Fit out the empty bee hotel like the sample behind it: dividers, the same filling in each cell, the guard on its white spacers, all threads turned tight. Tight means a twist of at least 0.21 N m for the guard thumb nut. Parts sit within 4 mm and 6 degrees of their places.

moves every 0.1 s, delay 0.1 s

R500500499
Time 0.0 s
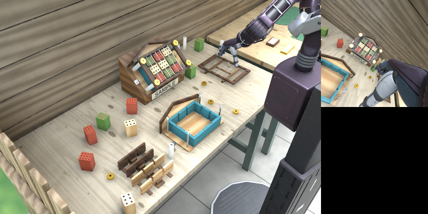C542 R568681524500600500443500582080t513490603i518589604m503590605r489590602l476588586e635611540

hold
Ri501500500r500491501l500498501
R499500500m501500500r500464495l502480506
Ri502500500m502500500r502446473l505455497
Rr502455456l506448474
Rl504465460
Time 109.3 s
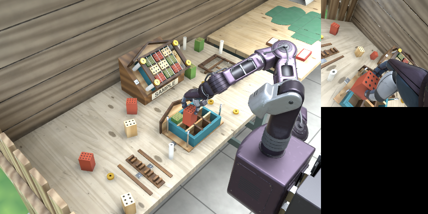C542 R531715485499600500425499566034t513515604i520561605m505561605r492535547l482535543e609656494

R514532509
R505525503
R501514500
hold
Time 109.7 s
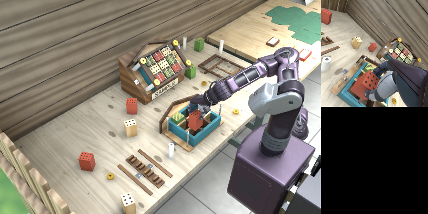C542 R536726489500600500428500570034t513514604i520561605m505561605r492535547l482535543e615664495

hold
hold
R498509500500501500500
R497518501
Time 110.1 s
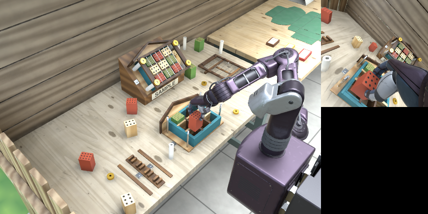C542 R536727489500600500428500569034t513515604i520561605m505561605r492535547l482535543e615665495

R497522501
R499521500
R500526499e498519503
R500531499e496521503
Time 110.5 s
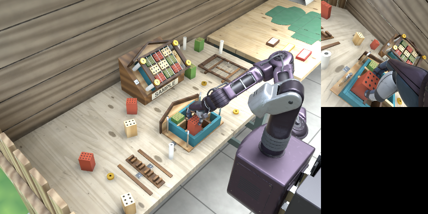C542 R535737490500600500429500570034t513515604i520561605m505561605r492535547l482535543e612669496

R500528499
R500520499500500500500
R500510499
R500503498
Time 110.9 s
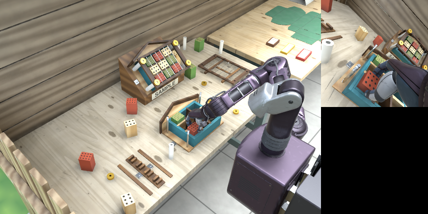C542 R536747490500600500429501570034t513515604i520561605m505561605r492535547l482535543e610675497

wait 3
R500500499t500510499i500495500m499495499r500501500
R500501499t501500500i500499500m500499500r500500499
R500500499t500498500i500502500m500502500r500499500
R500497499t500496500i500504500m500504500r500499500
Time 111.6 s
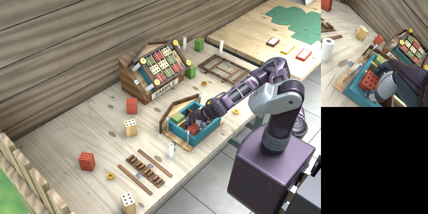C542 R535747490500600500429500570035t512514605i520562606m505562605r492535547l482535543e610676497

R500488499t500490500i500512500m500512500r500500501l500500501
R498478497500498500500t500489500i500513500m500513500r500500503l500498502
R493473489500492500500t500493500i500509500m500509500r500499506l500499502
R485474479500486500500t500498500r500499505l501499504
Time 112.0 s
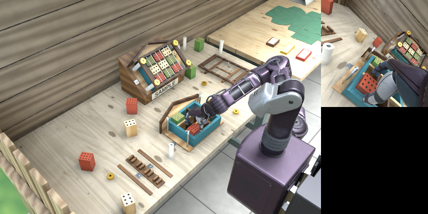C542 R535742489500600499427500569057t513504605i520574606m505574606r492534549l482534545e611674497

R475482467500483500500l501499504e474485501
R468491458500482500500r500500503l500500503
R464496453500483500500r500500502
R464498452500482500500l500500501
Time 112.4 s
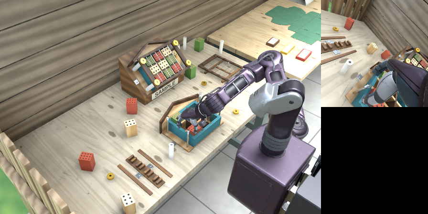C542 R525736476500600500414500550059t512503605i520575606m505575605r492534554l482533549e603669498

R464498453500482500500e449495494
R465499452500482500500e449494491
R465499452500483500500l500500501e449496487
R464499452500482500500e452498485
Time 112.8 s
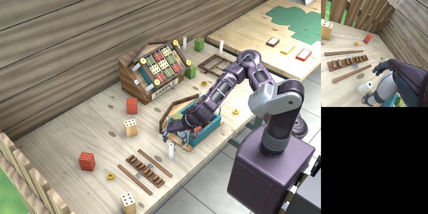C542 R513735460501600500405501531059t512503605i520575606m505575605r492534555l482533549e582667496

R464498453500482501500e454498482
R464498452499482501500e455497478
R465498452499483501500
R465498452500482501500
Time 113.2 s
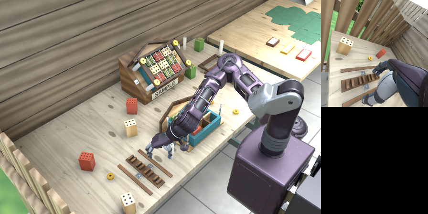C542 R499735442501600500400501507059t512503605i520575606m505575605r492534555l482533550e563666488

R465498453500482501500
R465498453500483500500
R464499453500483500500e463497464
R465500454500483501500e467506466
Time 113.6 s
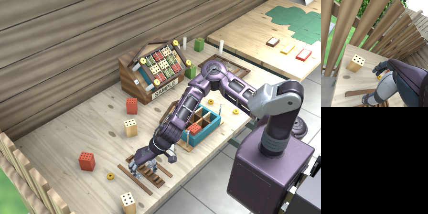C542 R483734421501600500402501480059t512503605i520575606m505575605r492534555l482533550e547666477

R467505457500483501500e472524471
R472512463500485501500e478541477
R482519476500490501500
R491521489
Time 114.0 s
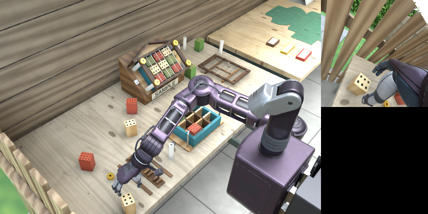C542 R471737404501600500409501459059t512503605i520575606m505575605r492534555l482533550e535673464

R498514498e501526500
hold
hold
hold
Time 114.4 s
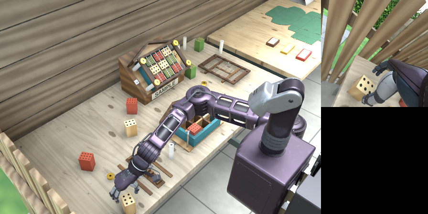C542 R469742403500600500409500458059t512503605i520575606m505575605r492534555l482533550e534683462

hold
hold
hold
R501500500
R501501500
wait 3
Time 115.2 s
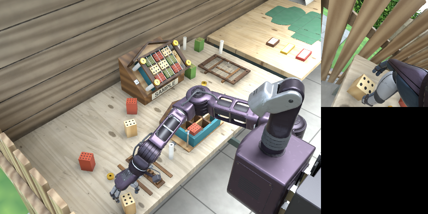C542 R469742403500600500409500458059t512503605i520575606m505575605r492534555l482533550e534683463

R501507499t500504500i500497500m500495500e502514502
R501514499e503525501
R501518499m500495500e504530500
R500516499t500504500i500497500m500495500e504526498
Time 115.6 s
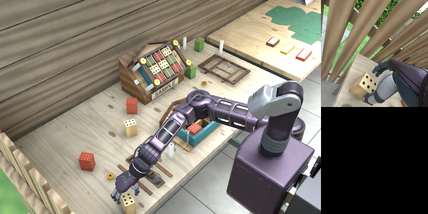C542 R470746403500600500409500458053t513506605i520573606m505571605r492534555l482533550e534689463

R501512499t500504500m500495500e503519498
R501505499500500500500i500497500m500495500e502507500
Rt500504500i500497500m500495500
Rt500504500i500497500m500495500
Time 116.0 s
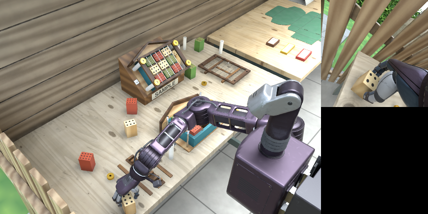C542 R470750403500600500409500458045t513510605i520570606m505565606r492534555l482533550e536696463

Rt500504500i500496500m500494500
Rt500504500i500495500m500494500
Rt500499500i500494500m500500499
Ri500494499
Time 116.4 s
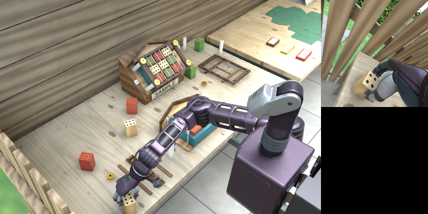C542 R470750403500600500409500458038t513513605i520566606m505562606r492534555l482533550e536696463

Ri500493499
R500498499i500494500
R500487499500501500500t500508499i500498500m500497500e501501501
R500472500500504500500t501516498i499496499m500494499r500500498l501500498e502499503
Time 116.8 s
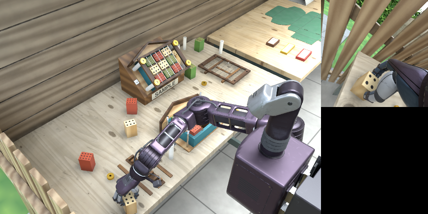C542 R470749403500600500409500458038t513510605i520559606m505562605r492534555l482533550e536695463

R502457502500508500500t502522496i499493498m500492498e500485505
R505447507500512500500t502519497i499491498r500500497e500469509
R511449518500515500500t501519496i499489497m500490497l501500498e505463515
R517458530500516500500r500500498e515468524
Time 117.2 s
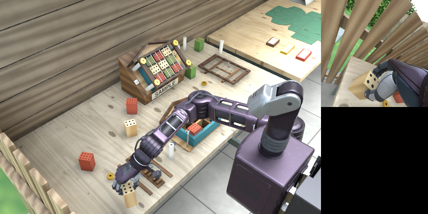C542 R471732405500600500405500469034t513514605i520561606m505561605r492534553l482533548e536690465

R524473541500515500500r500500498l500500498
R528486548500514500500r500500498l500500498e532483536
R530495552500513499500e538484536
R530499553500513499500t502519496i499490498r500500498l500500498e541489534
